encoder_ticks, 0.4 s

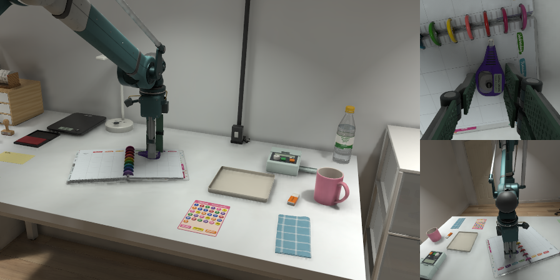R joints -44 62 122 0 90 76, 808 762 47, 0 0 -100, 52 85 0, 45. Torso joints 148. Camera 320 -523 653, 45 81 -38, 88 -47 4
1543,2750,3431,2050,3072,2912,45,148

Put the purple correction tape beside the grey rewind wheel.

1538,2693,3441,2048,3072,2782,42,148
